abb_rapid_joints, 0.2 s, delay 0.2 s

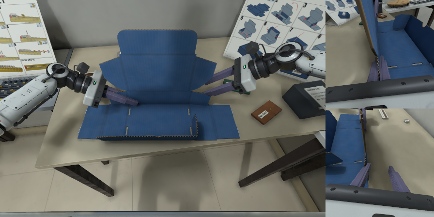R joints 79 51 -97 81 -49 45 -68, 563 -163 852, 20 70 -69, 96 -27 0, 60. L joints 46 38 -53 68 -63 69 -84, 524 107 820, -1 -87 -50, -100 0 2, 3. Torso joints 337. Base. Head 0 54. Camera 143 0 1296, 59 0 -81, 0 -100 0
T_ROB_R: MoveAbsJ [78.8,51.4,-97.3,80.5,-49.2,45.5,-68.5], vmax, fine, tool0;
T_ROB_R: g_MoveTo 59.7;
T_ROB_L: MoveAbsJ [46.5,37.8,-53.0,67.5,-62.5,69.4,-84.5], vmax, fine, tool0;
T_ROB_L: g_MoveTo 2.7;
Set_torso [336.9];
Set_base [0.0,0.0,0.0];
Set_head [-0.1,53.9];

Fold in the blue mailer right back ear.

T_ROB_R: MoveAbsJ [74.1,51.7,-94.1,81.1,-41.1,51.9,-83.5], vmax, fine, tool0;
T_ROB_R: g_MoveTo 45.2;
T_ROB_L: MoveAbsJ [46.0,37.6,-53.0,67.2,-62.6,69.1,-84.9], vmax, fine, tool0;
T_ROB_L: g_MoveTo 0.0;
